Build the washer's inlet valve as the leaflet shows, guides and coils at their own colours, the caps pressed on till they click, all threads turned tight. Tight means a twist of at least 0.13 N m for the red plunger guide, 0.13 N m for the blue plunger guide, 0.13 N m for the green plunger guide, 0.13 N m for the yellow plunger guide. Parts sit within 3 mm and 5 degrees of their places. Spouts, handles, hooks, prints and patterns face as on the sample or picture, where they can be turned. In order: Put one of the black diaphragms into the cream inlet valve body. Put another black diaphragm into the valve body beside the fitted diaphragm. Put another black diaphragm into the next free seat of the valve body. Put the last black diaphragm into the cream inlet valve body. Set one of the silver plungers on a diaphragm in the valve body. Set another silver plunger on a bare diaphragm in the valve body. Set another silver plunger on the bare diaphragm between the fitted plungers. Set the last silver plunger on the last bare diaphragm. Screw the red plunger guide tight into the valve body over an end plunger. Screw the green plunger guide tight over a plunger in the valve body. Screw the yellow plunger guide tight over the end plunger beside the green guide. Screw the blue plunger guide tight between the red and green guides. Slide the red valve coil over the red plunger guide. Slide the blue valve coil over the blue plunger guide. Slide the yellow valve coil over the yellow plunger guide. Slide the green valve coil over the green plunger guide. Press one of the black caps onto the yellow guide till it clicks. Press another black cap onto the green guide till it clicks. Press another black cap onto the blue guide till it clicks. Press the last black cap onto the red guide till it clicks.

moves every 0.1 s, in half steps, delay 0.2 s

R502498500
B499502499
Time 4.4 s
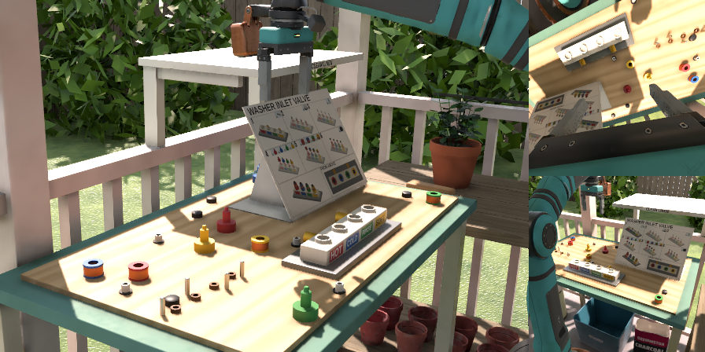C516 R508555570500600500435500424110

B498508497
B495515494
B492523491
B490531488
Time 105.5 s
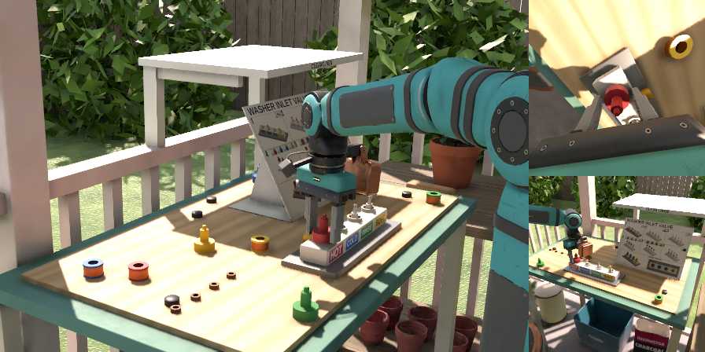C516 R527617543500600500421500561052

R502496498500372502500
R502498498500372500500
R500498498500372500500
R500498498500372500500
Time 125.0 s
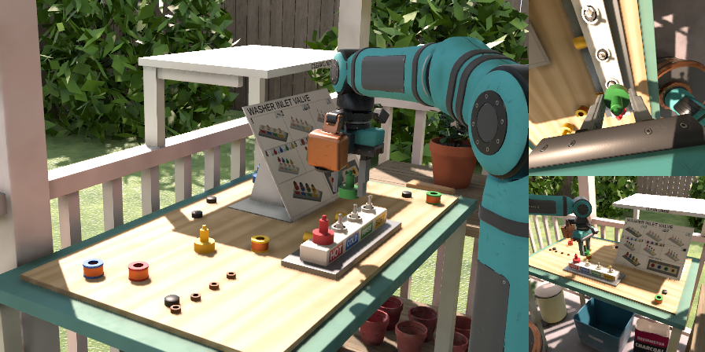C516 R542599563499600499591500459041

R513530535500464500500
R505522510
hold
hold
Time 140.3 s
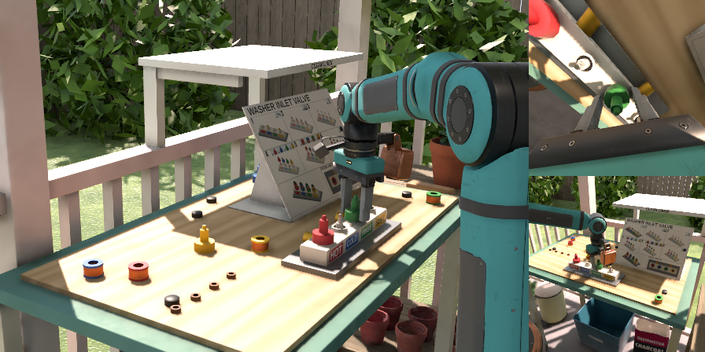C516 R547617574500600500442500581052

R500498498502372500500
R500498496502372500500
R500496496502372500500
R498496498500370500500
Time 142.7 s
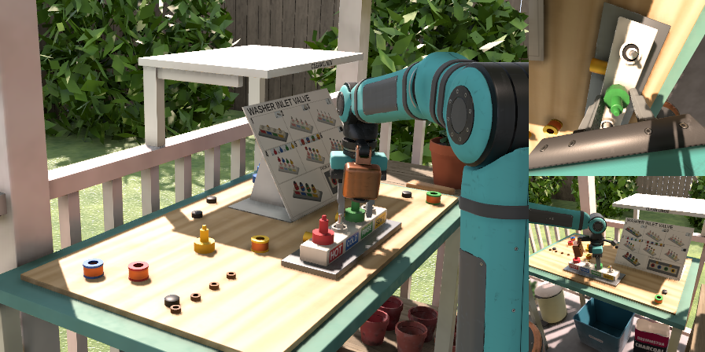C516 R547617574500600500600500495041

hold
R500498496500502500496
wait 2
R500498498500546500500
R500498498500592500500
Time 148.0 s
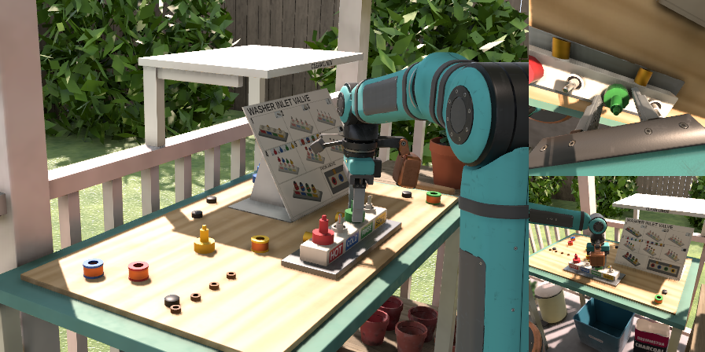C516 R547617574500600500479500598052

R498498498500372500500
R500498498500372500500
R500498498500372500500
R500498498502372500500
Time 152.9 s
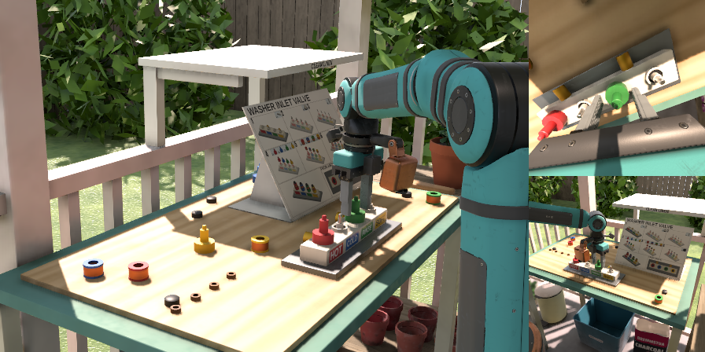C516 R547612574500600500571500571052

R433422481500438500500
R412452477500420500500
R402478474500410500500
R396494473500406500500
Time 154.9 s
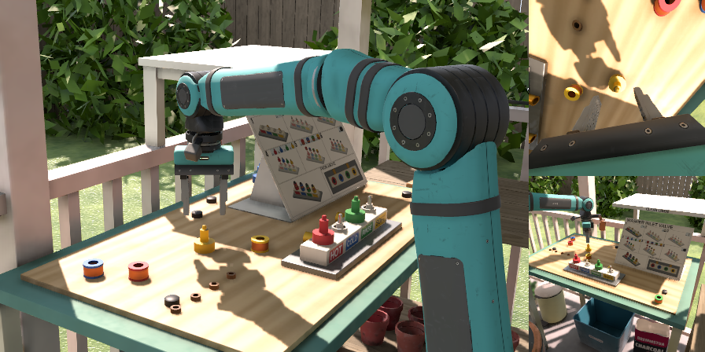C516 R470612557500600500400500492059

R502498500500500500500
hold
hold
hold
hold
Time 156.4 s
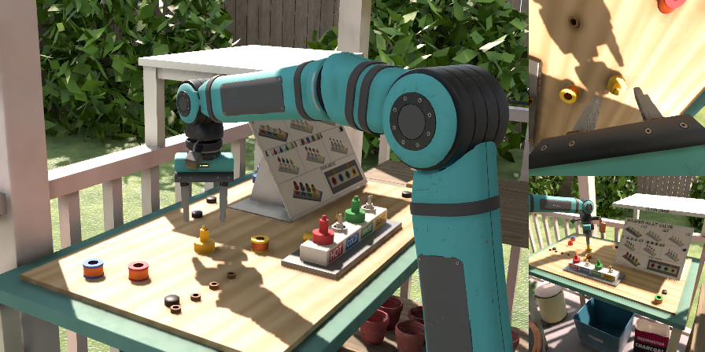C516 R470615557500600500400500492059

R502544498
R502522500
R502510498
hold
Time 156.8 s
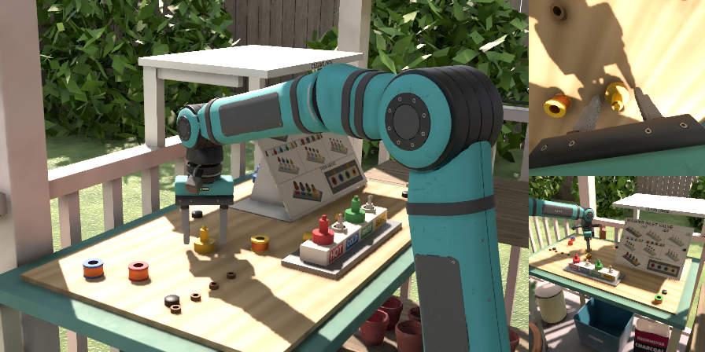C516 R470627557500600500400500492059

hold
hold
R500496500500500500479
hold
hold
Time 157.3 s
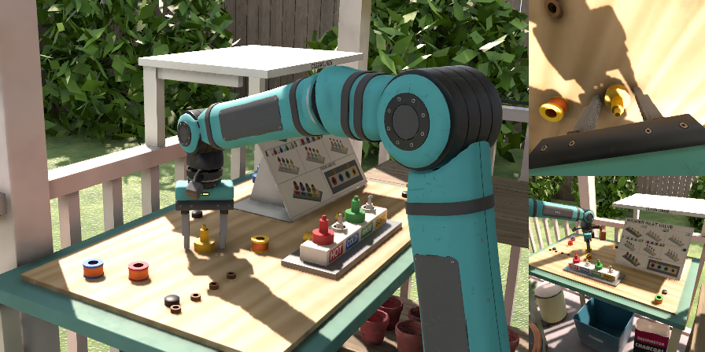C516 R470628557500600500400500492059

R502498498
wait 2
R502480498
R506458500500496500500
R521432508500480500500
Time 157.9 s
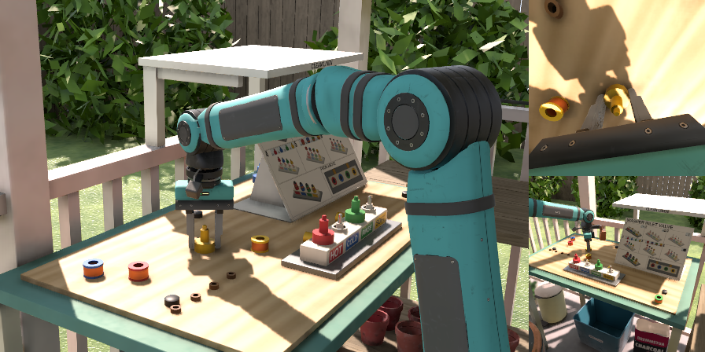C516 R470628557500600500400500492040

R543418516500460500500
R566418523500438500500
R582428529500422500500
R590444533500414500500
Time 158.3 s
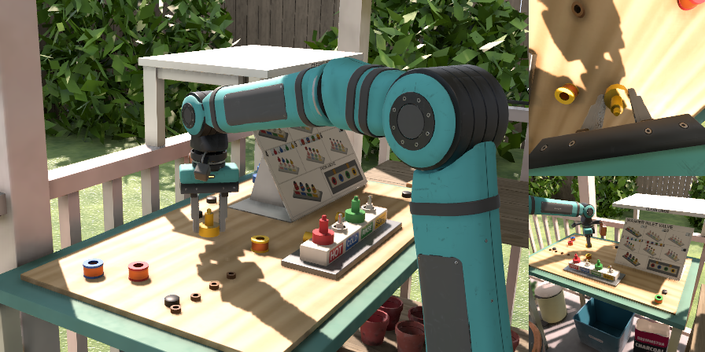C516 R474618558500600500402500480040

R594456534500410500500
R596464534500408500500
R596470534500406500500
R595476536500406500500
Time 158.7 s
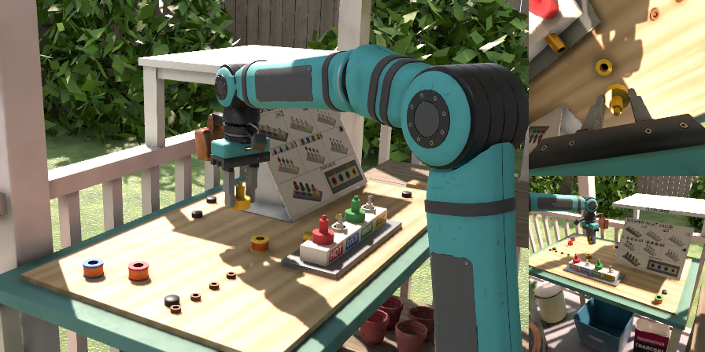C516 R489607564500600500426500433040

R597480536500406500500
R598484534500406498500
R598484534500406498500
R595488536500406498500
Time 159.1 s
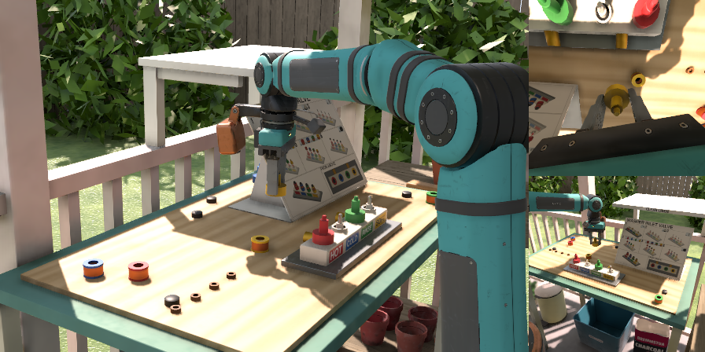C516 R507602571499600500478500402040

R597488536500406500500
R598490534500404500500
R598490534500404500500
R596492534500406498500
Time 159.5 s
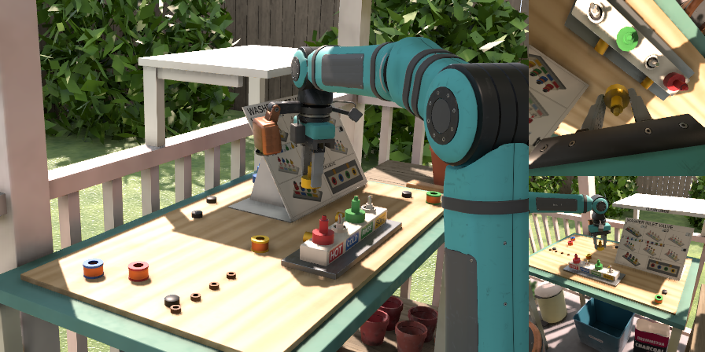C516 R528600579499600500545500411040

R595494536500406498500
R592500534500410498500
R584510531500418500500
R559522521502442500500
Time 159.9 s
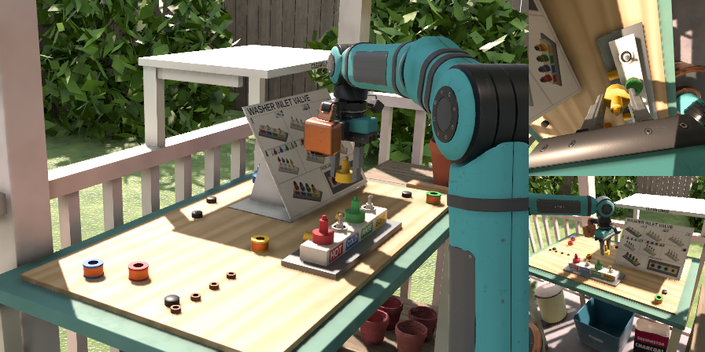C516 R546599586500600500589500454040

R531528511502466498500
R510520501
R502508498500496498500
hold
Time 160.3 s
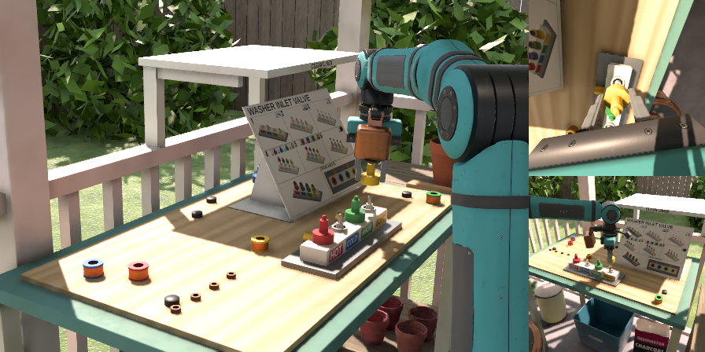C516 R556602590499600500599501486040

R498498498
R498498498
hold
hold
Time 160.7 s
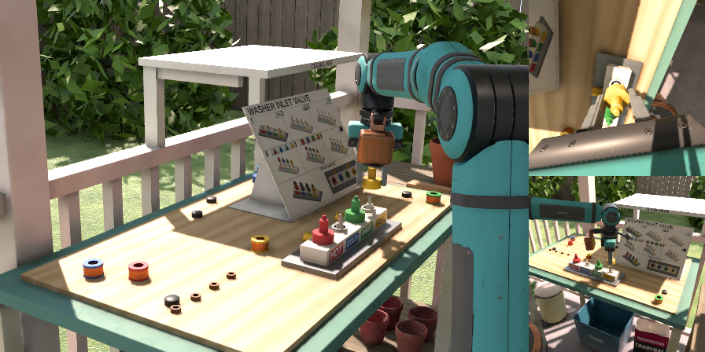C516 R557604590500600500599500487040

R498496496
R496496496
hold
hold
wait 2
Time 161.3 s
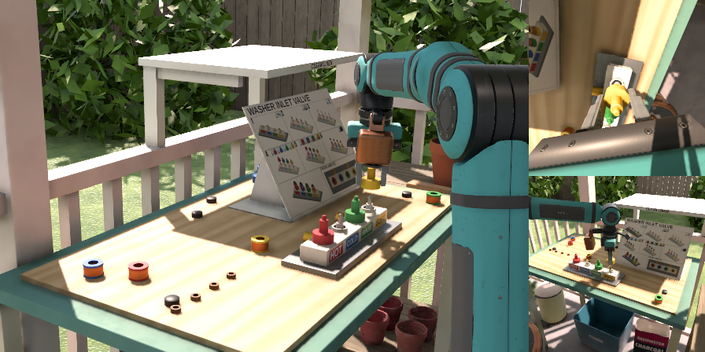C516 R556604589500600500599500487040

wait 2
R500514498
R500530498
R498540498
R498538496
R498534496
R500530496
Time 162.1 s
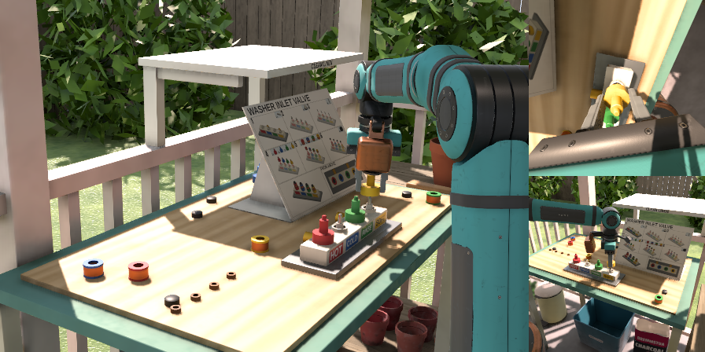C516 R556609590500600500599500487040

R500524498
R500516498
R498508498
hold
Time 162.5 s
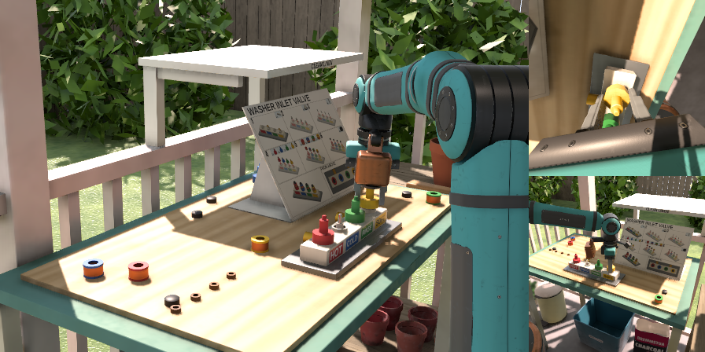C516 R556615589500600500599500487040

hold
R500504498500546500500
R500504498500594500500
R500504498500624500500
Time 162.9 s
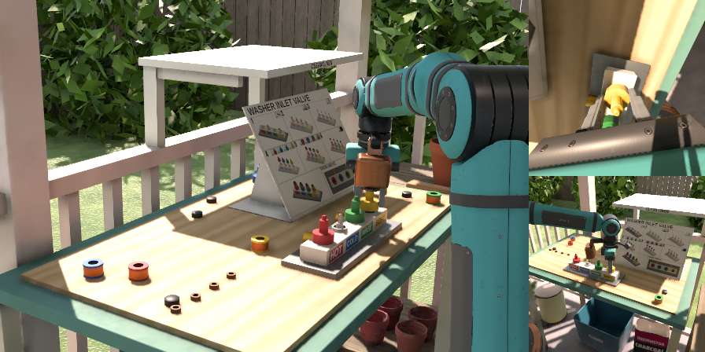C516 R556616589500600500599500486040

R500504498500630500500
R500504498500630500500
R500504498500630500500
R500504498500630500500
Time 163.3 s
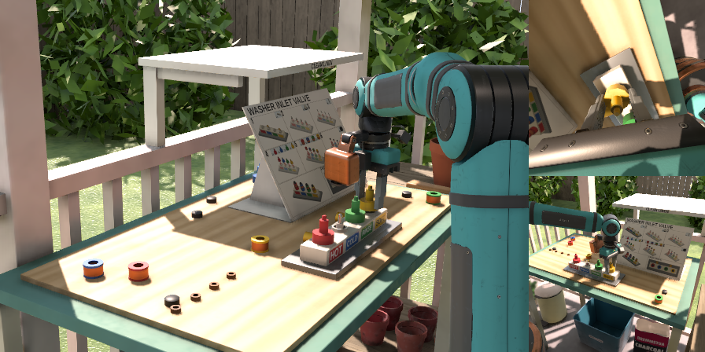C516 R556616589500600500553500415040

R500504498500630500500
R500504498500628500500
R500502498500628500500
R500502498500630500500
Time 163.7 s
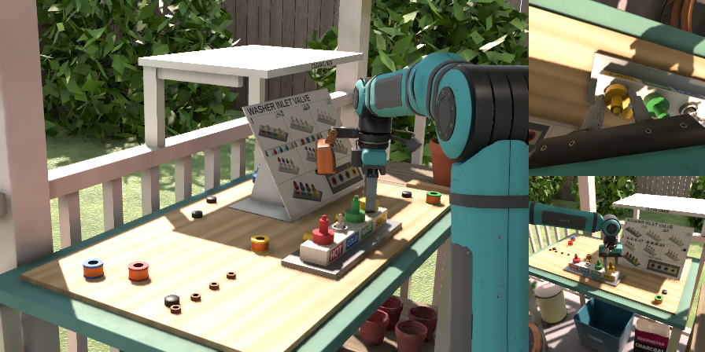C516 R556616590500600500482500402040

R500502498500630500500
R500502498500630500500
R500502498498630500500
R500502498498630500500
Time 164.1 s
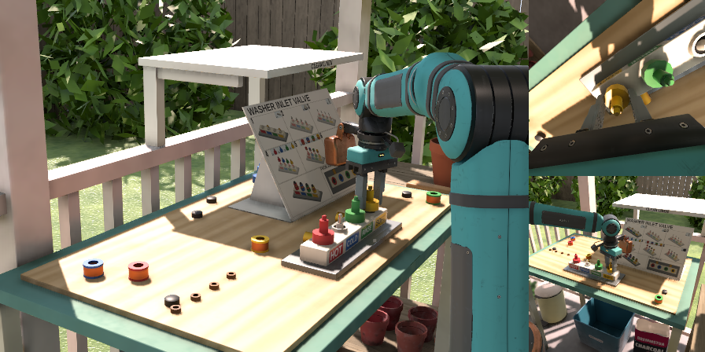C516 R556616590500600500415500447040

R500502498500628500500
R500502498500628500500
R500502496500630500500
R500502496500630500500
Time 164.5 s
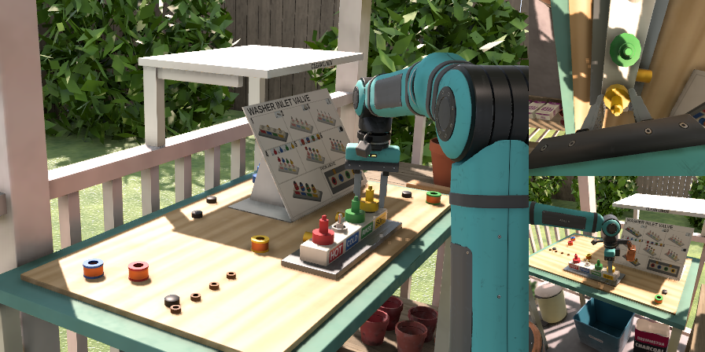C516 R556616590500600500404500528040

R500502496500630500500
R500502496500630500500
R500502496498630500500
R500502496498628500500
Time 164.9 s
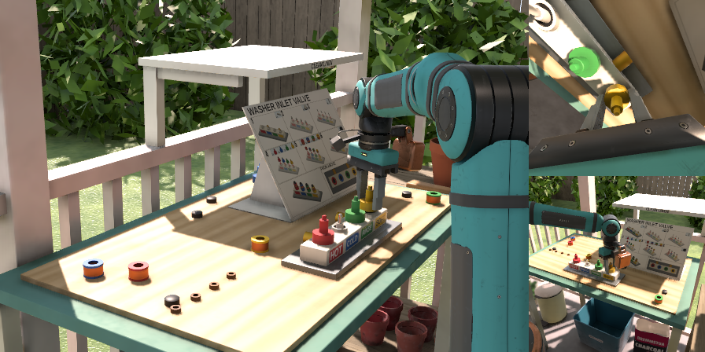C516 R556616590500600500466500594040

R500502496500628500500
R500502496500630500500
R500502498498630500500
R498502498498630500500
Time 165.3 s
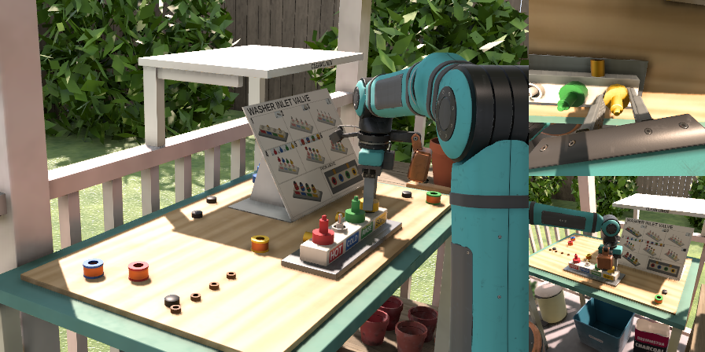C516 R556616589500600501547500588040

R498502498498622500500
R498502498498584500500
hold
R500502498500510500500
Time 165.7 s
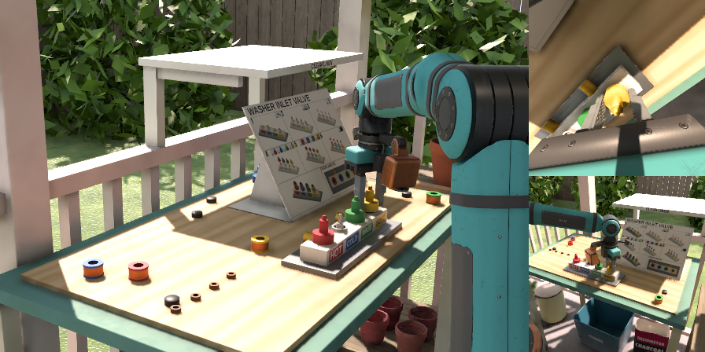C516 R556616589500600500593500537040

hold
hold
R500502498500500500512
hold
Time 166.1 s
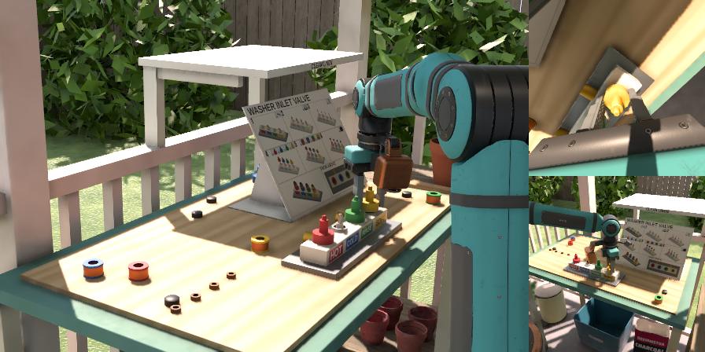C516 R556616589500600500596500528040

hold
hold
R498496496500492500500
R498496496500454500500
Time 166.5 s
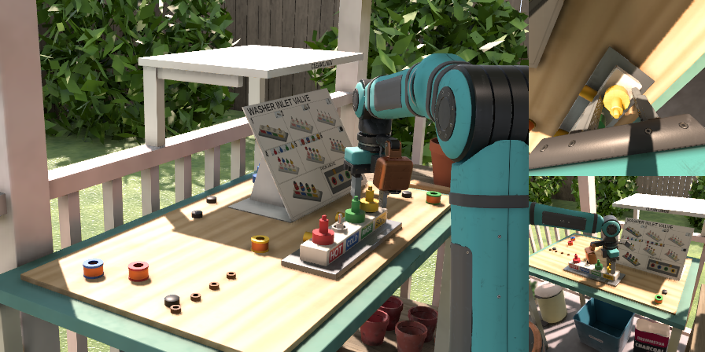C516 R556617590500600500596500528052

R498496498500410500500
R500496498500380500500
R500498498500372500500
R500498496500372500500
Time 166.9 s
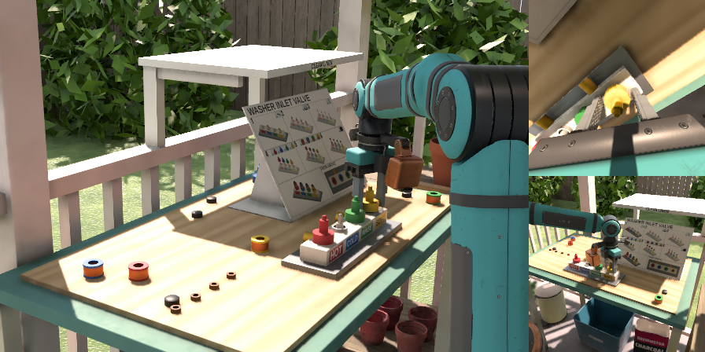C516 R556617589500600500579500561052

R498496496500372500500
R498496498500372500500
R498496498502372500500
R500498498502372500500
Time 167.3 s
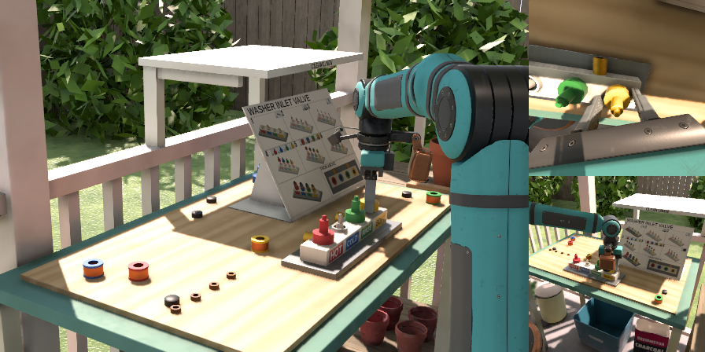C516 R556617589500600499508501600052

R500496496502372500500
R500496498500372500500
R498496498500372500500
R498498498500372500500
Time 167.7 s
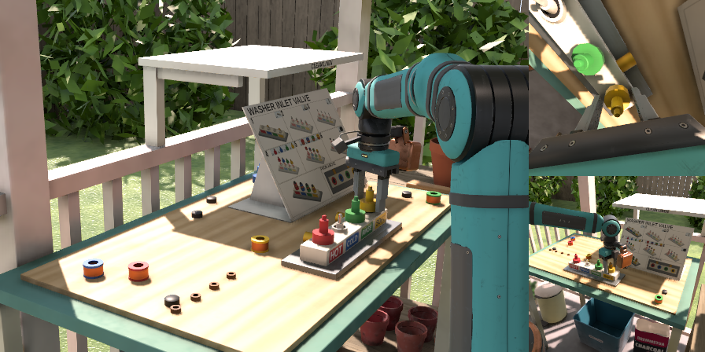C516 R556617589500600500431500572052

R500498496500372502500
R500498496500372502500
R500496498500372502500
R498496498502372500500
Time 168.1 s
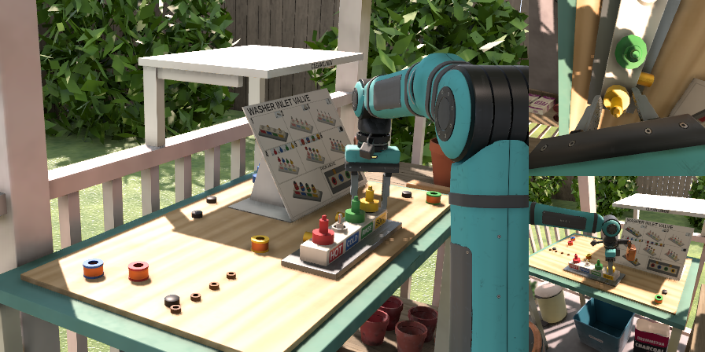C516 R556617589500600499401500487052

R500496498502372500500
R500496498500372500500
R500498498500372500500
R498498498500372502500
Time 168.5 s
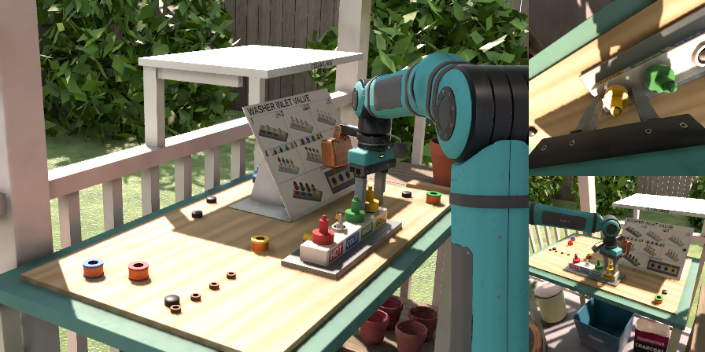C516 R556617589500600500435500424052

R498498496500372502500
R500496498500372500500
R500496498500372500500
R500496498500372500500
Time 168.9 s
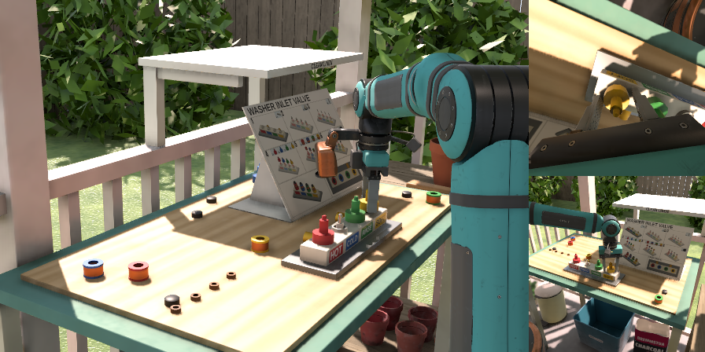C516 R556617589500600500513500401052

R500496498500372500500
R498498498500372500500
R498498498500378500500
R498498498500418500500
